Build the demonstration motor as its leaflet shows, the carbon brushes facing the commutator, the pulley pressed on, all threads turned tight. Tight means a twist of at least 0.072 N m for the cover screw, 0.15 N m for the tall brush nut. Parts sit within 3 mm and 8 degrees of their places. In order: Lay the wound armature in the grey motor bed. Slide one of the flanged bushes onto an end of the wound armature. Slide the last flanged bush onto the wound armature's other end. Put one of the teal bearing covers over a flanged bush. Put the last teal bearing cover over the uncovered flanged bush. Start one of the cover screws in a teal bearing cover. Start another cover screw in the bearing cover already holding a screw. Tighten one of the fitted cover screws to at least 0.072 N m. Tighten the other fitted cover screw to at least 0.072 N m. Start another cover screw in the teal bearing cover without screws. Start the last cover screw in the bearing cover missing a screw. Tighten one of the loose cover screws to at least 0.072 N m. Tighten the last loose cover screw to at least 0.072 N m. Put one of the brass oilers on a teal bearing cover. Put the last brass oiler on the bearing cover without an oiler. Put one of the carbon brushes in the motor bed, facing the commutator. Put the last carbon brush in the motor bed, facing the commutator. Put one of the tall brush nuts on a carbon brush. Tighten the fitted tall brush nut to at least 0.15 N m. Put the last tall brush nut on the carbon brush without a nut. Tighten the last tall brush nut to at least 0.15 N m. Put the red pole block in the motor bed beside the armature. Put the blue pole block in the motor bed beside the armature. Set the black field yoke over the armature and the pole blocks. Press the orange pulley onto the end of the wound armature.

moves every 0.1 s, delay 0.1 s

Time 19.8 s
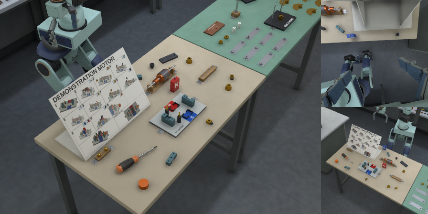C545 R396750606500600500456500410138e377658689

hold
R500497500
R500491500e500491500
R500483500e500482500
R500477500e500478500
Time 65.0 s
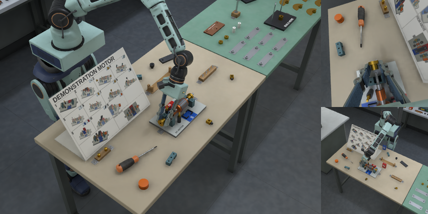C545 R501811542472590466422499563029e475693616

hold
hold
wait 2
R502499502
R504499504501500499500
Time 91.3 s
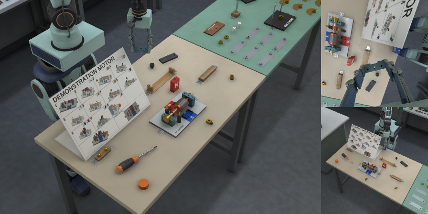C545 R477764608500600501401500517059e409641624

R527484446499512501500
R529494444499512500500
R529501443499511499500
R528508444499511499500
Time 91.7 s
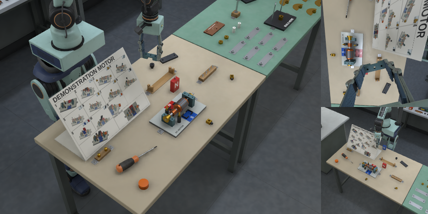C545 R488758584499600502406498534059e421644623

R527516446499511499500
R525526451499510499500
R524535455499509499500
R520544463498509499500
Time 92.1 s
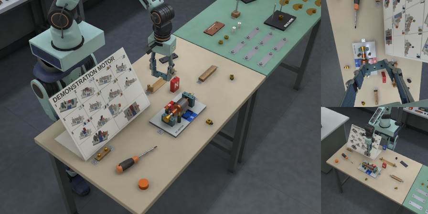C545 R500767562499600502413498549059e442654616

R515551471498508499500
R510553480499507499500
R506551488499506499500
R503546493499505499500
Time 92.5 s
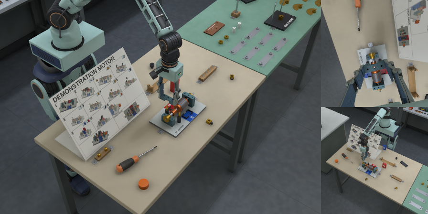C545 R506789550499600501419498559059e458669606

R502535497499503499500e513518495
R501523500500502499500e509512499
R501511501
hold
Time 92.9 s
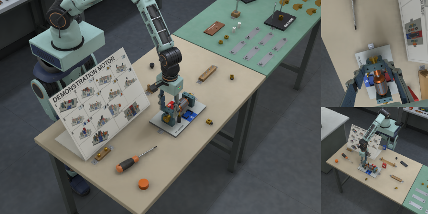C545 R507802549499600501422499562059e464678603

hold
R500500500
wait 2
R499501500
R499503500
R499504499
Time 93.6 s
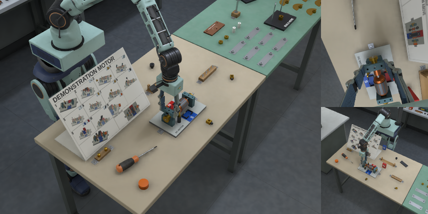C545 R506803549500600501422499562059e465679603

R499505499
R499506500
R500506500
R500505500
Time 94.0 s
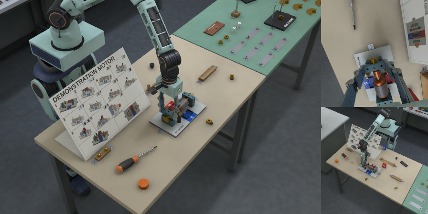C545 R506805549500600501422499562059e465680602

R500505500
R500504500
R500503500
R499502499
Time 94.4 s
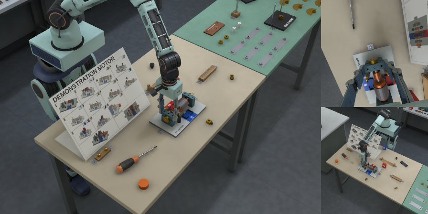C545 R506807549500600501422499562059e466681601

R499503499
R500503500
hold
hold
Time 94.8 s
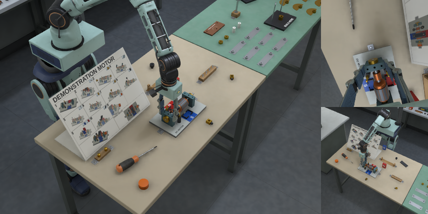C545 R506808548500600501422499562059e466681601

R500500500500500500500
hold
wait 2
R500501500500500500515
hold
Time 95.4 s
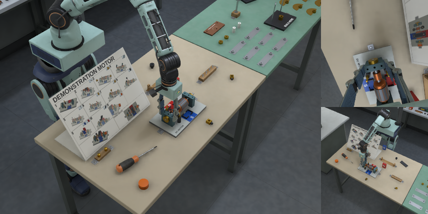C545 R506808548500600501422500562059e466681601

hold
hold
hold
hold
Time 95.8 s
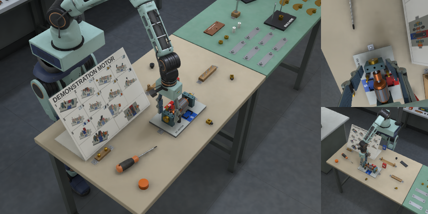C545 R506808548500600501422500562075e466681601

R500495500
R500486500500498500500
R504478507500492500500
R512476521500480500500
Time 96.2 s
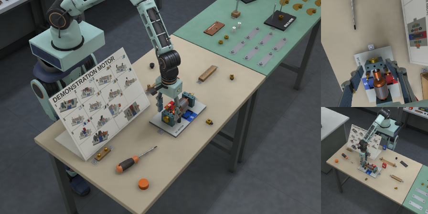C545 R506804549500600501420500560075e465679602

R520482535500467501500
R525493543500457501500
R527501547500451500500
R526504546500447500500
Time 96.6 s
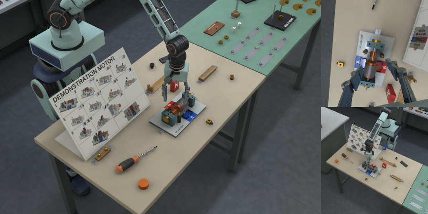C545 R515798564499600501400499510075e463674607

R525504543500447500500
R523504540501449500500
R523503540501448500500
R522503538501448500500
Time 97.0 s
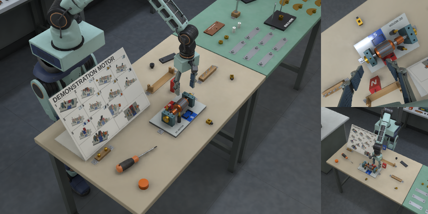C545 R526800583499600500425499434075e464675611

R522503539501448500500
R523504539500449499500
R524504541500449499500
R525504544501448500500
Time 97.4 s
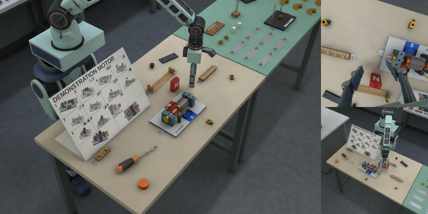C545 R537801603499600500505500400075e468680613

R526504545501450500500e513519511
R526505545501456500500e514522514
R523509541500464499500
R515515526500476499500
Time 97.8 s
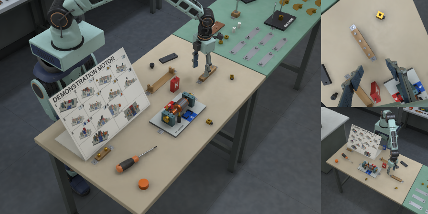C545 R547803620499600500562501421075e472687616

R508516514501486499500
R503511505
R501504501500499499500
hold
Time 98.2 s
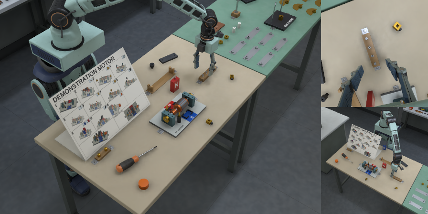C545 R551809626499600500575501434075e476694619

hold
R499507498500501500460
R499514497500501500460
R499515498500500501460
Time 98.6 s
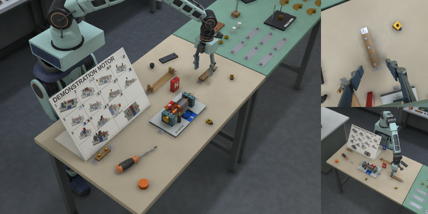C545 R550811625500600500575500434071e476695619

R500511499500500500460
R500506500500500500462
hold
hold
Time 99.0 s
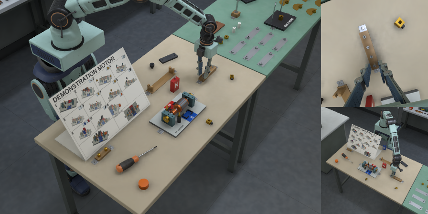C545 R550815625499600500575501434019e477698619

hold
R500500500500500500484
hold
hold
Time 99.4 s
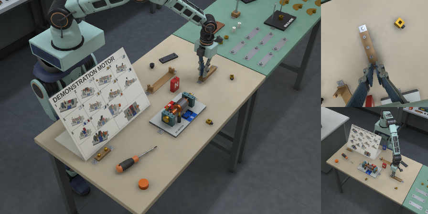C545 R550815625499600500575501434009e477698619

hold
R500498500
R500489500500499500500
R499478497500495500500
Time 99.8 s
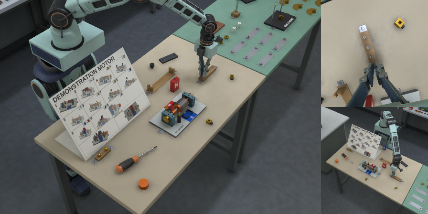C545 R550814625499600500575501434008e477698619

R495472486501484500500
R491471472501472500500
R488477461500461500500
R485484455500454500500
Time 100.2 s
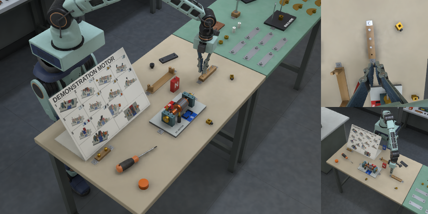C545 R547801614500600500595500469008e471687609

R485489454500451501500
R486489455500450501500
R486489455500449500500
R485490455501451500500
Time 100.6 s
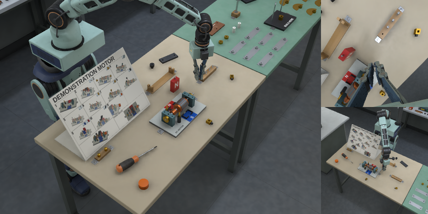C545 R541797597500600500594500534008e466684597

R485490454500455500500
R486493459500463500500
R490503470500473500500
R494512482500484500500
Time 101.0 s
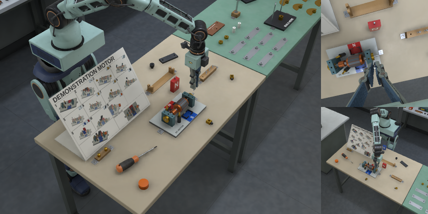C545 R535793578500600501557500583008e458682582

R497511491
R499505498500498500500
hold
hold
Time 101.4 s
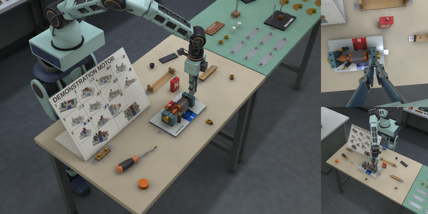C545 R534797575500600501547499588008e457684578

hold
R500501500
R501502499
R501504499
R501504500
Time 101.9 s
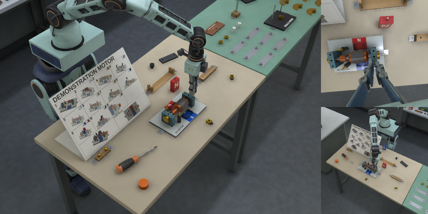C545 R534798575500600501548499588008e458685578

R500504500
R500505500
R500505500
R500505500
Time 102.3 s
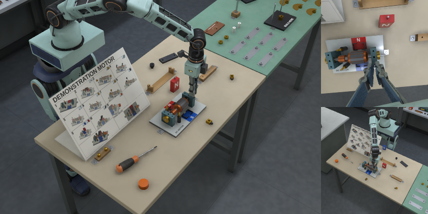C545 R534800575500600501548499588008e458686578

R499505500
R499505501
R500505500
R500505500
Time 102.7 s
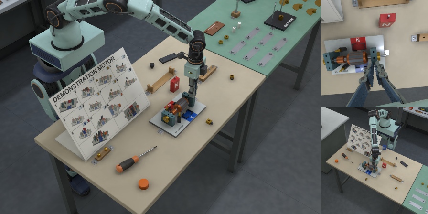C545 R534802575500600501548499588008e459687577

R500504500
R500505500
R500504500
R500500500
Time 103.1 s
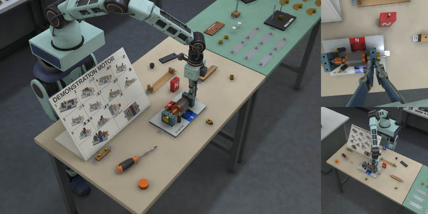C545 R534804575500600501548500588008e460688577

hold
R500500499
hold
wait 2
R500500499500502500500
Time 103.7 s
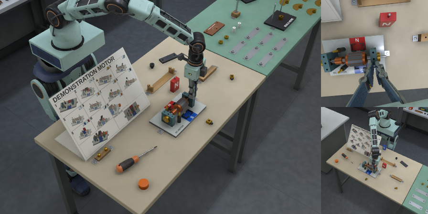C545 R534804575500600501548499588008e460688577

R500500499500511500500
R500499499499524500500
R500499499499540501500
R500499499500552501500
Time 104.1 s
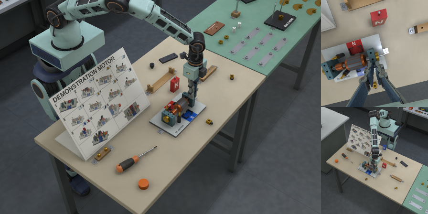C545 R534804575500600501569500572008e460687579

R500499499499556500500
R500499499499557500500
R500499499499558500500
R500499499499557501500
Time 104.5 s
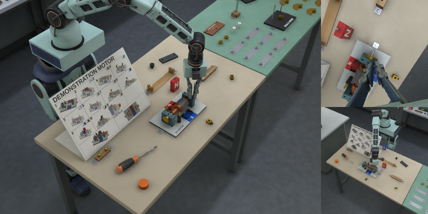C545 R534804575500600501600500495008e462685585

R500499499499557501500
R500499499499557500500
R500499499499558500500
R501499499499557500500
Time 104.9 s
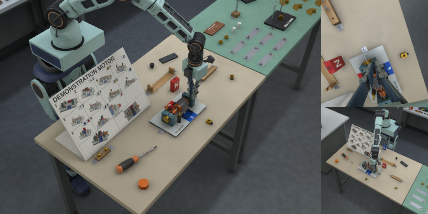C545 R534804575500600501560501420008e464683592

R501499499499558500500
R501499499500558500500
R501499499500558500500
R501499498499557500500e508503521
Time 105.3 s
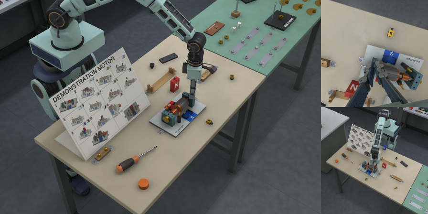C545 R533804575500600501476501403008e467683599

R501499498499557500500
R501499498499558501500
R501499498499559501500
R501499498499558500500
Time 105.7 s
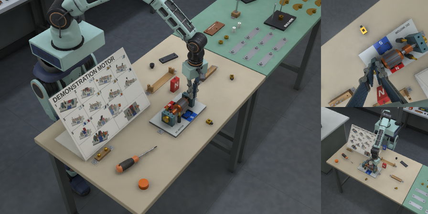C545 R534804575499600502410500456008e470685607

R500499498498558500500
R500499498499557500500
R500499498499558500500
R500499498499558501500
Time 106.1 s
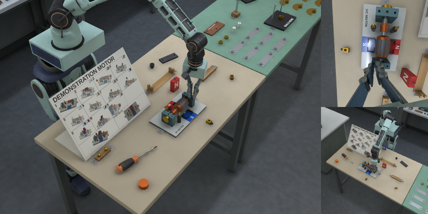C545 R534804575500600502409499542008e472687614

R500499498499558501500
R500499498499558500500
R500499498499558500500
R500499498499553501500e505511517
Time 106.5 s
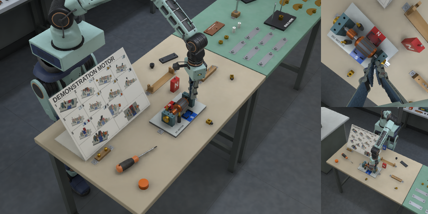C545 R534804575500600502475498597008e474690620

R500499499499533501500
hold
R500499499499501500500
hold
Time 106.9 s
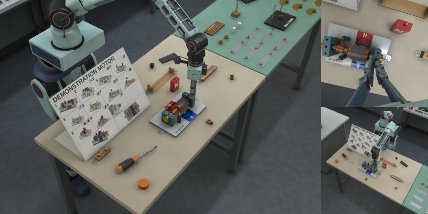C545 R534804575499600501515499599008e475693624

R500500500500500500500
hold
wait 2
R500500500500500500510
R500500500500500500508
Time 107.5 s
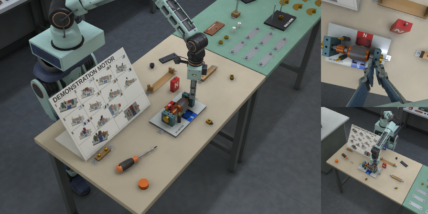C545 R534804575499600501516499599011e475693624

hold
hold
R500500501500499500500
R499492501500491500500
